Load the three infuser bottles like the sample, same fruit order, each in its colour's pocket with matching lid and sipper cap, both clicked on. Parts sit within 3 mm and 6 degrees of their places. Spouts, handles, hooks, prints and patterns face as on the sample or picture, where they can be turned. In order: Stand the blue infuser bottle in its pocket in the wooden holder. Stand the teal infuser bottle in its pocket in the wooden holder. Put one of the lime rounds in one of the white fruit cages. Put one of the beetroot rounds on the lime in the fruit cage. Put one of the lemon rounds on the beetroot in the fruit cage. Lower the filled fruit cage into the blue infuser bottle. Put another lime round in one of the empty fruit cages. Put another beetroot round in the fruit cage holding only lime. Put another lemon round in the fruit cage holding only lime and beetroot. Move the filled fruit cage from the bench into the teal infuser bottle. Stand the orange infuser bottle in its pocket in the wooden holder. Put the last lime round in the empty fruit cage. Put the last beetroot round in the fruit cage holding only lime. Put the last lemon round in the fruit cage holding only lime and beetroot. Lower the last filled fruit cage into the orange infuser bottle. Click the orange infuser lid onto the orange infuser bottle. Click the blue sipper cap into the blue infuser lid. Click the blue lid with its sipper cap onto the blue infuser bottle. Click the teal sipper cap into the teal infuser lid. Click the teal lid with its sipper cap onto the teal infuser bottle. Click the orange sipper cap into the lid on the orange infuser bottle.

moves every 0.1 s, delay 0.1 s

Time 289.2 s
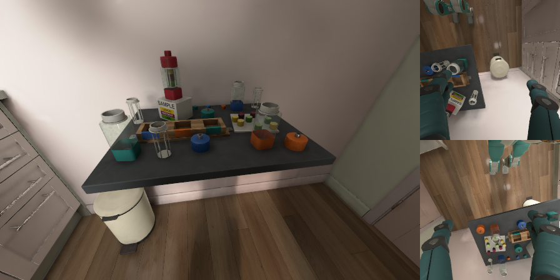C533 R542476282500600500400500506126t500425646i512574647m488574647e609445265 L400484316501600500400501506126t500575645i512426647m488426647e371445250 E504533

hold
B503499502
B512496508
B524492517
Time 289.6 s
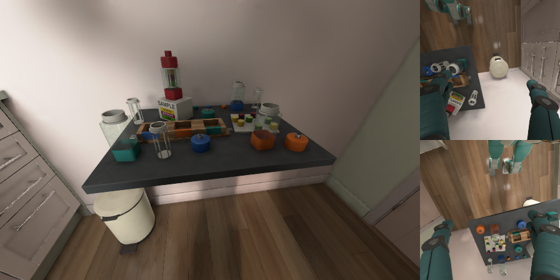C533 R542476283500600500400500506126t500425646i512574647m488574647e609445265 L400484316501600500400501506126t500575645i512426647m488426647e371445250 E504533

B537488525
B546485531
B554483536
B558482540
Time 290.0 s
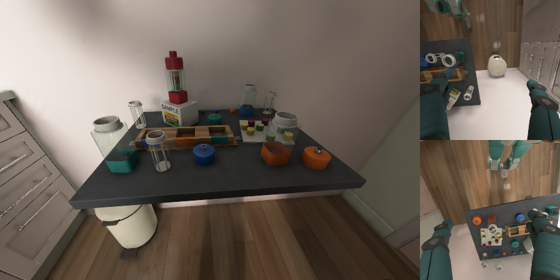C534 R543478287500600500400500505126t500425646i512574647m488574647e609447265 L400486319501600500400501505126t500575645i512426647m488426647e371447251 E504533

B561481542
B561481542
B558482539
B552484535
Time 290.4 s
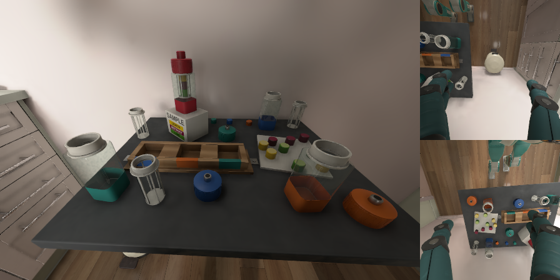C533 R541473286500600500400500505126t500425646i512574647m488574647e607442264 L398481318501600500400501505126t500575645i512426647m488426647e369442250 E504533

B544486530
B534489524
B522493516
B510497508
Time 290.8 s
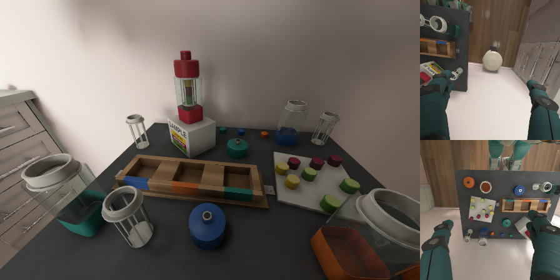C533 R544477286500600499400500506126t500425646i512574647m488574647e610446266 L401485319501600500400501505126t500575645i512426647m488426647e372446251 E504533

hold
hold
hold
hold
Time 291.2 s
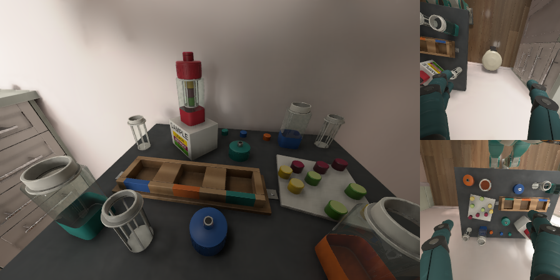C533 R544479283500600500400500507126t500425646i512574647m488574647e611449266 L402487318501600500400501506126t500575645i512426647m488426647e373449252 E504533

hold
hold
hold
hold
